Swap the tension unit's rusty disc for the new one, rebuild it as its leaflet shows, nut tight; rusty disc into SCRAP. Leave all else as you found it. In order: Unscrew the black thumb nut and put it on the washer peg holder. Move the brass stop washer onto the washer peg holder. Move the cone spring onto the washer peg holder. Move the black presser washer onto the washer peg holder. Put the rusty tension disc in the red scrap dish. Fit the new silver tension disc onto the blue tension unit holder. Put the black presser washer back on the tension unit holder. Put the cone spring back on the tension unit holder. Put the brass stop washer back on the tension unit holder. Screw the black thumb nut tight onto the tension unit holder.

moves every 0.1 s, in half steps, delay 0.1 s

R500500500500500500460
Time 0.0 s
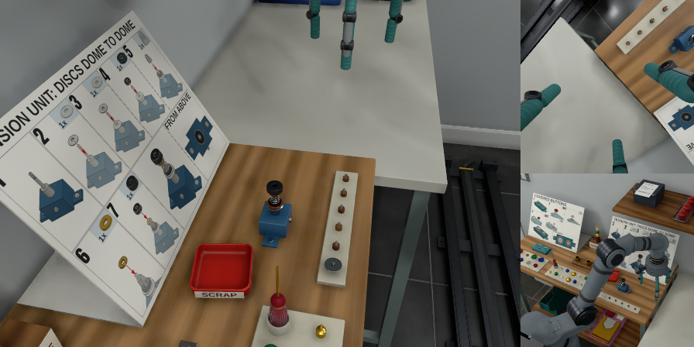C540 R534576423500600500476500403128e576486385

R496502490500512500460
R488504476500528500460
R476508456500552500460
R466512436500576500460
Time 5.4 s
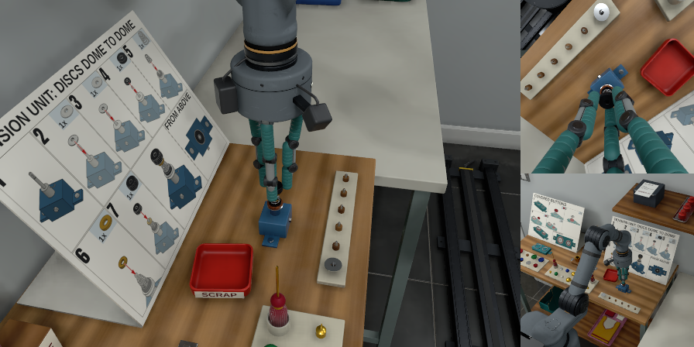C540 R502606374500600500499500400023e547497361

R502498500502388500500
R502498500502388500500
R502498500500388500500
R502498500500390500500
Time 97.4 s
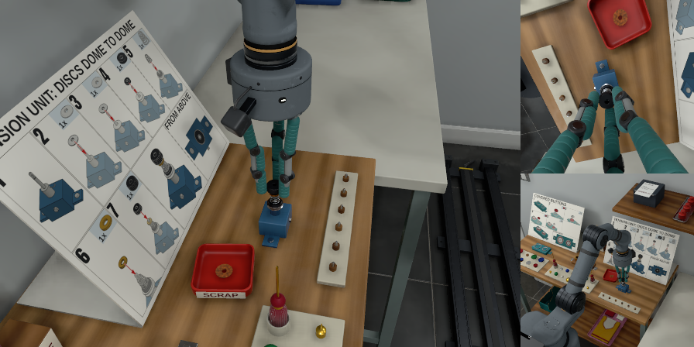C540 R501606375500600500400500497024e546496358

R500500500500612500500e500500498
R500500500500612500500
R500500500500610502500
R500500500500610502500
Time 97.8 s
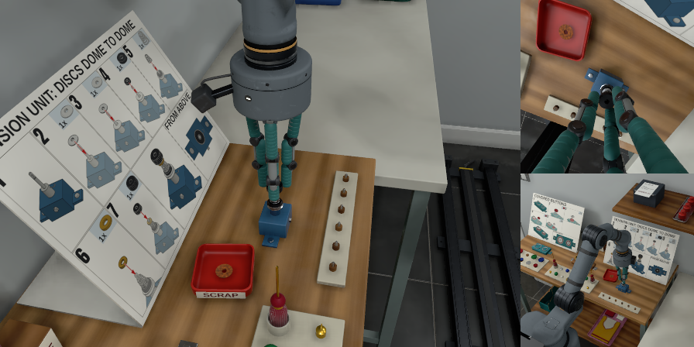C540 R502606375500600500431500572024e546496357

R500500500500612500500
R500500500500612500500
R500500500500610500500
R500500500500602500500
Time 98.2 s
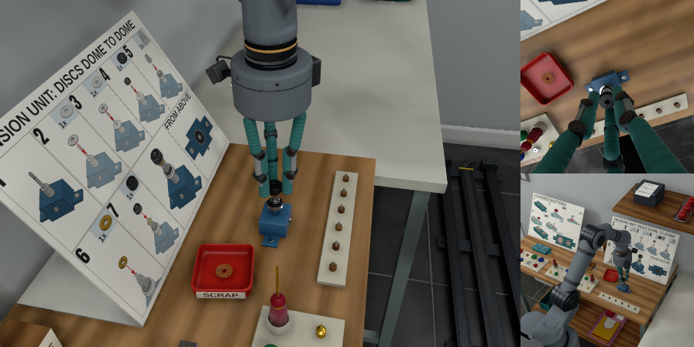C540 R502606374500600500507500600024e545497355

R500500500500564500500
R500500500500524500500
hold
hold
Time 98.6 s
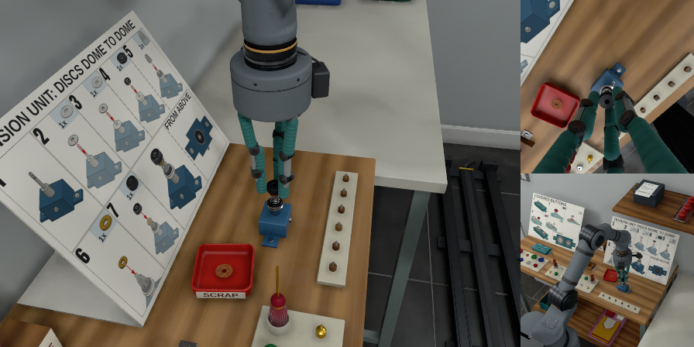C540 R502606374500600500536499593024e545498354

R500500500500452500510
R500500500500406500508
R500500502500390500500
R500500500500390500500
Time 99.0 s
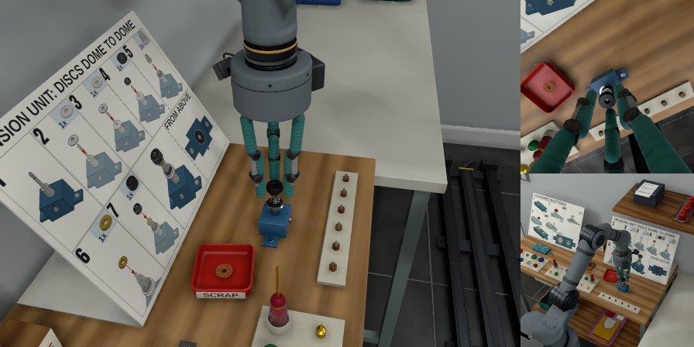C540 R502606375500600501481499598032e545497355

R500500500500390500500
R500500500498388500500
R500500500498388500500
R500500500500388500500
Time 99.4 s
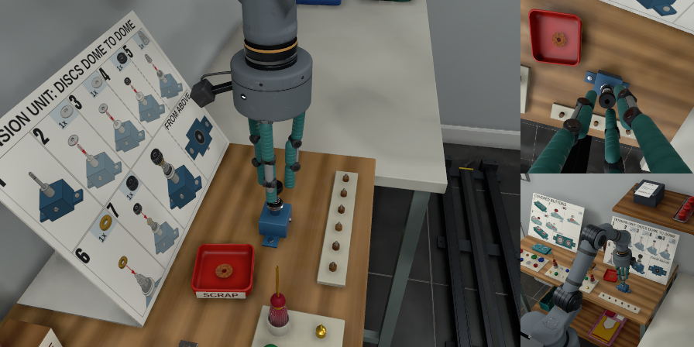C540 R502606374500600500421500561032e545497357

R500500500500388500500
R500500500500390500500
R500500500500390500500
R500500500500390500500
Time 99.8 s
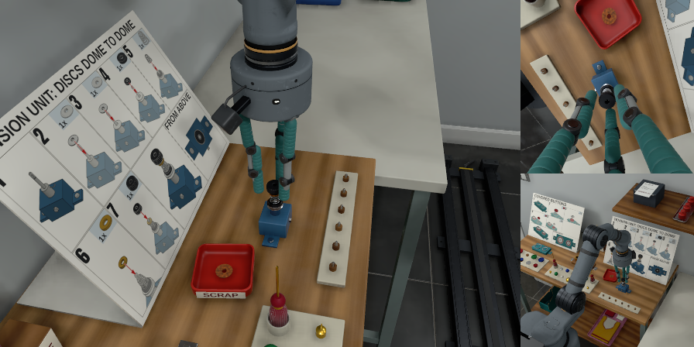C540 R501606374500600500404500471032e546496359

R500500500500390500500
R500500500500388500500
R500500500500390500500
R500500500500390500500
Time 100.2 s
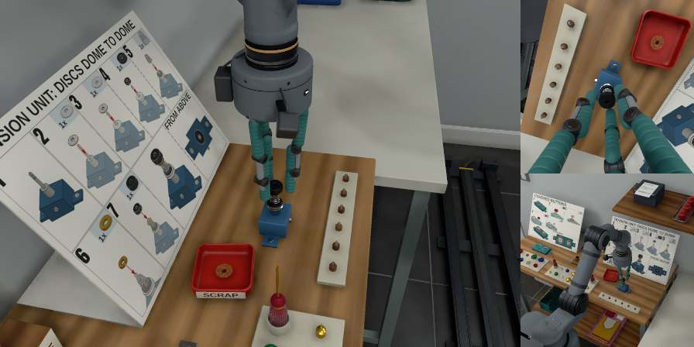C540 R501606374500600500456500410032e547496361

R500500500500388498500
R500500500500388498500
R500500500500388500500
R500500500500390500500
